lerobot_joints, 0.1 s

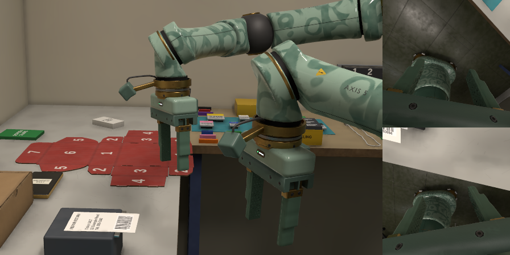R joints 82 36 -80 78 115 -106 66, 557 -219 943, -2 7 -100, 14 -99 -7, 70. L joints 75 24 -72 88 110 -116 107, 509 92 943, 0 -7 -100, 14 -99 7, 70. Torso joints 343. Base. Camera 836 737 1260, -30 -92 -25, -95 30 2
{"right_j1.pos": 82.3, "right_j2.pos": 35.7, "right_j3.pos": -79.6, "right_j4.pos": 77.8, "right_j5.pos": 115.4, "right_j6.pos": -106.1, "right_j7.pos": 66.5, "right_grip.pos": 64, "left_j1.pos": 74.8, "left_j2.pos": 23.6, "left_j3.pos": -71.5, "left_j4.pos": 88.3, "left_j5.pos": 110.2, "left_j6.pos": -116.1, "left_j7.pos": 107.2, "left_grip.pos": 64, "t1.pos": 342.6, "forward.pos": 0.0, "left.pos": 0.0, "turn_left.pos": 0.0}

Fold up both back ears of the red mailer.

{"right_j1.pos": 84.0, "right_j2.pos": 37.0, "right_j3.pos": -79.6, "right_j4.pos": 80.6, "right_j5.pos": 116.5, "right_j6.pos": -107.1, "right_j7.pos": 68.4, "right_grip.pos": 64, "left_j1.pos": 78.0, "left_j2.pos": 24.9, "left_j3.pos": -73.9, "left_j4.pos": 90.7, "left_j5.pos": 112.0, "left_j6.pos": -114.8, "left_j7.pos": 108.5, "left_grip.pos": 64, "t1.pos": 319.1, "forward.pos": 0.0, "left.pos": 0.0, "turn_left.pos": 0.0}
